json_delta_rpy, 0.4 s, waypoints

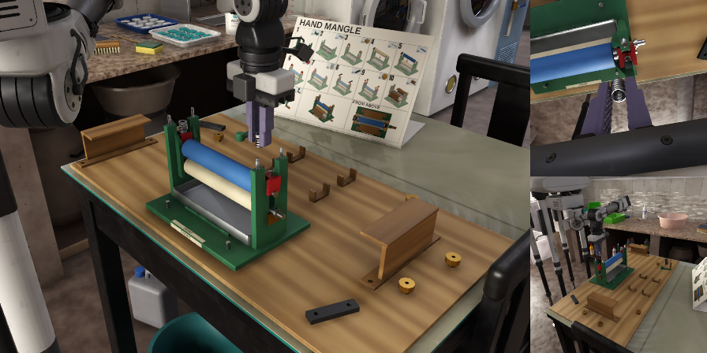R 540 -137 239, -1 1 -100, 3 -100 -1, 16. Base. Camera 5 -724 609, 59 64 -49, 73 -68 0

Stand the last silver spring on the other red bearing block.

{"arm": {"position": {"x": 10.4, "y": -15.2, "z": -36.0}, "rotation": {"roll": -0.6, "pitch": 0.0, "yaw": -1.3}, "grip": 0.00}}
